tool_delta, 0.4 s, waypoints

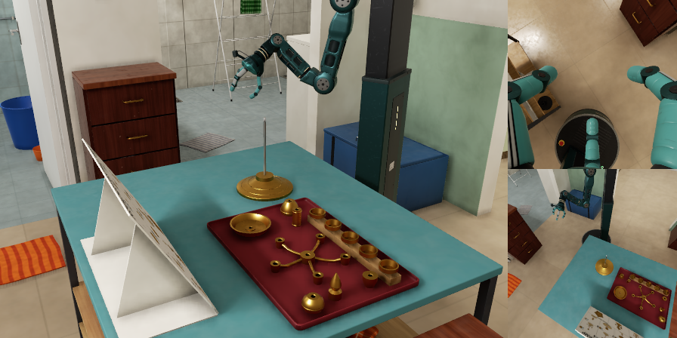R -64 567 2149, -50 86 4, 51 25 82, 99, tips 0 -58 152, 50 29 152, -50 29 152. Base. Camera 677, 0 40 92, 100 1 0

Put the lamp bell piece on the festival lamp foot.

R499499500500500500501t500500500i500500500m500500500 B383514356
